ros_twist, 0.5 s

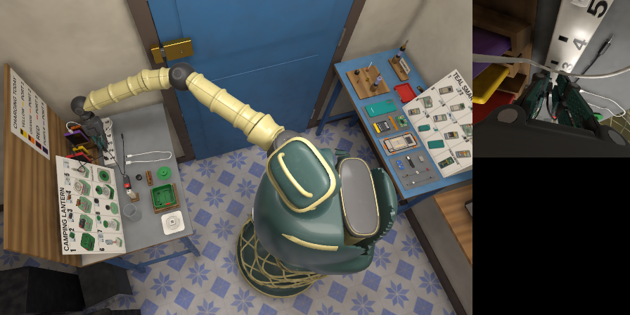R 922 -407 897, -10 33 -94, -96 -27 0, 15. Base. Camera 252 319 2322, 1 -41 -91, -100 1 -1

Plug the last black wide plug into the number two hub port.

twist: {linear: {x: 0.000, y: 0.000, z: -0.022}, angular: {x: 0.00, y: 0.00, z: 0.00}}
gripper: {position: 0.000}
cmd_vel: {linear: {x: 0.000, y: 0.000}, angular: {z: 0.000}}
